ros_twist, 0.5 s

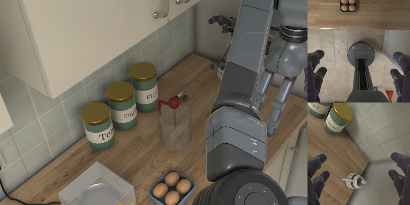R 834 -289 285, 77 -8 -64, 48 -59 65, 145, tips 22 -82 176, 22 82 176, -22 82 176, -22 -82 176. L 431 63 472, 0 0 -100, 0 -100 0, 151, tips 22 88 176, 22 -88 176, -22 -88 176, -22 88 176. Camera 169 735 1093, 53 -53 -66, -75 -66 -7

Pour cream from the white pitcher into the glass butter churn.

right_twist: {linear: {x: 0.022, y: -0.095, z: -0.065}, angular: {x: 0.53, y: -0.29, z: -0.81}}
right_gripper: {position: 0.145}
right_thumb: {thumb_x: 0.000, thumb_y: 0.000, thumb_z: 0.000}
right_index: {index_x: 0.000, index_y: 0.000, index_z: 0.000}
right_middle: {middle_x: 0.000, middle_y: 0.000, middle_z: 0.000}
right_ring: {ring_x: 0.000, ring_y: 0.000, ring_z: 0.000}
left_twist: {linear: {x: 0.000, y: 0.000, z: 0.000}, angular: {x: 0.00, y: 0.00, z: 0.00}}
left_gripper: {position: 0.151}
left_thumb: {thumb_x: 0.000, thumb_y: 0.000, thumb_z: 0.000}
left_index: {index_x: 0.000, index_y: 0.000, index_z: 0.000}
left_middle: {middle_x: 0.000, middle_y: 0.000, middle_z: 0.000}
left_ring: {ring_x: 0.000, ring_y: 0.000, ring_z: 0.000}
